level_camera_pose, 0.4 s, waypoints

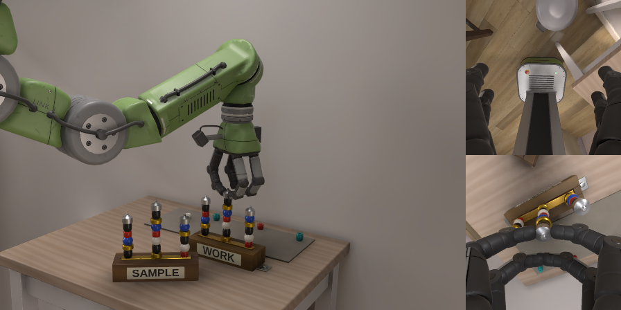R 12 311 956, 0 100 0, -55 0 84, 13, tips 17 -14 131, 18 15 130, -18 4 129, -18 -6 129. L -562 266 1033, 0 100 0, 98 0 18, 126, tips 18 74 147, 18 -74 147, -18 -74 147, -18 74 147. Base. Camera 1253, 1 23 97, 100 -3 0
R503578489500600500445500584013t500500500i500500500m500500500r500500500 L359567508500600500598500518126t500500500i500500500m500500500r500500500 B500500500

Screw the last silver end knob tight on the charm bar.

R503578489500600500453500588000t501515490i498478487m500480485r500520486 L360567508
